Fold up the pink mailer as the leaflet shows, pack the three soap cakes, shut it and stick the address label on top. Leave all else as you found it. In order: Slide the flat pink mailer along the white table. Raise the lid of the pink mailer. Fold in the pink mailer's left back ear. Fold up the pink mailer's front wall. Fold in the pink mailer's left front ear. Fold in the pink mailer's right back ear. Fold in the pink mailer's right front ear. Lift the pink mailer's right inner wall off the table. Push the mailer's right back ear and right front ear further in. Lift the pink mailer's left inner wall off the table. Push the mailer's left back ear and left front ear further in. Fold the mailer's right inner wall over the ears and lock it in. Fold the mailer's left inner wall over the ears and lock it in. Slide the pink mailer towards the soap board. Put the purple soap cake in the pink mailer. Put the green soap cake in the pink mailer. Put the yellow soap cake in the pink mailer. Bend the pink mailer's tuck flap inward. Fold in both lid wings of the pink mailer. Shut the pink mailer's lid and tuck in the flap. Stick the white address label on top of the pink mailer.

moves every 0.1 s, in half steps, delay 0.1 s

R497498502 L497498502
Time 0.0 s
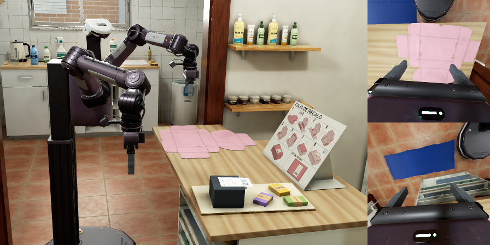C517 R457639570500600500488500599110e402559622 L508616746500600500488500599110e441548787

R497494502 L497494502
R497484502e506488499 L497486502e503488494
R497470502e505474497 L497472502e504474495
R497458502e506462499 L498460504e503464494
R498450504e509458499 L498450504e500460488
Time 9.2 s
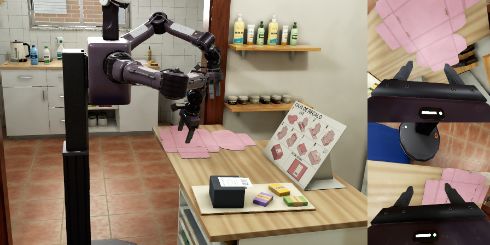C517 R504651688479594528462466586080e492574602 L543624763512599493548500588081e466536798

R512508509495502496500 L495570556506530494500e503552537
R515508510495504496492 L493568555508530493492e501550534
R514510513495504496500 L488566555509528492500e495550535
R516510512494504494489 L481564555510526494489e493546532
R519510512494504494500 L475558553510526497500e488544532
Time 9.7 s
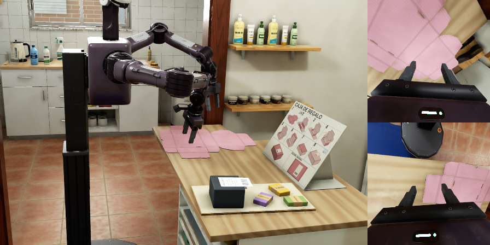C517 R509654691484596524463471588058e496573607 L542644779516599496570491571058e464549809

R521512513494504494488 L471554554510526497488
R525516516493504492500 L467550556512524497500
R533518520491506489483 L467544558512526497483e479528528
R546526529489508485500 L462542566511530498500e467540540
R560532539487512482483 L460542571511532498483e464534537
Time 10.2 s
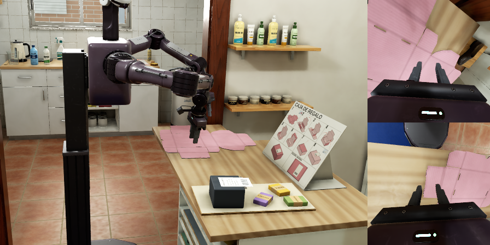C517 R517658696492598518466481592024e502574617 L534658795518598502586483549025e457558819

R566536550487514477500 L465538567508530498500e465530532
R567536556485514474489 L473534557503528498489e468532528
R565536557487514473500 L479532547503524498500
R561534555489514474500 L482532533503518498500
R537520532494508482500 L488520516502510499500
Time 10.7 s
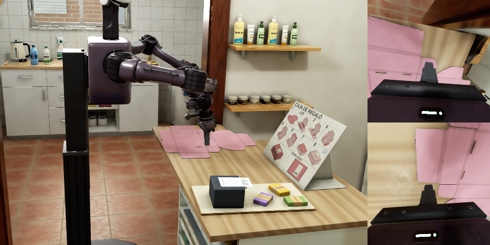C517 R535669711515599505476499597000e510578642 L526669811520598502595480524000e448564826

hold
L498494497502500499500
R497498495
hold
hold
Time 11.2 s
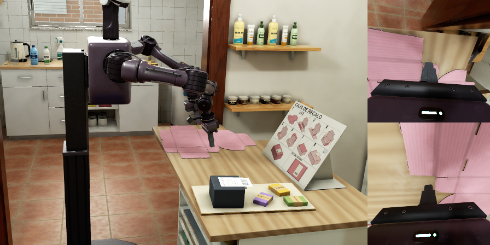C517 R539670714521598503478502598000e510578644 L525671812521598503595479521000e448565826

hold
R499500498
L498498497
hold
hold
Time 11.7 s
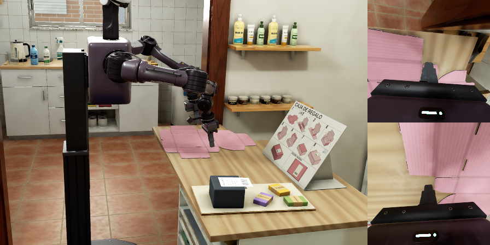C517 R539671714521598503478502598000e510578644 L525671813521598503595479521000e448565826

R498498497
hold
R500510500500502500500 L500510500
R502530503 L502528503
R502540503 L502536503
R501532502 L501530502
